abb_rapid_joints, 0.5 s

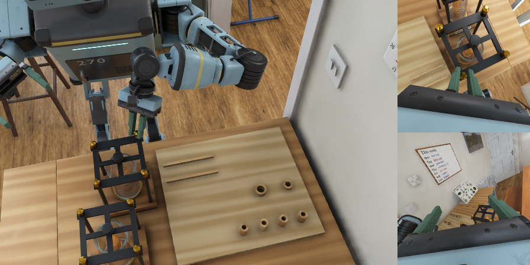R joints 92 36 -18 127 -120 71 37, 516 -144 449, 75 66 -7, 63 -75 -20, 110. L joints 116 36 -68 124 -102 91 53, 462 78 215, 38 -26 -89, -56 -83 0, 17. Torso joints 396. Base. Camera 1162 147 1134, -59 9 -81, 17 99 -1
T_ROB_R: MoveAbsJ [91.5,36.2,-17.9,127.3,-120.2,71.1,36.8], vmax, fine, tool0;
T_ROB_R: g_MoveTo 110.0;
T_ROB_L: MoveAbsJ [116.2,35.6,-68.4,124.2,-101.6,91.4,52.5], vmax, fine, tool0;
T_ROB_L: g_MoveTo 16.7;
Set_torso [396.0];
Set_base [0.0,0.0,0.0];

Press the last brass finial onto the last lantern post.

T_ROB_L: MoveAbsJ [115.0,35.8,-69.1,124.6,-102.8,90.8,52.5], vmax, fine, tool0;
T_ROB_L: g_MoveTo 0.0;
Set_base [-0.2,0.2,0.0];
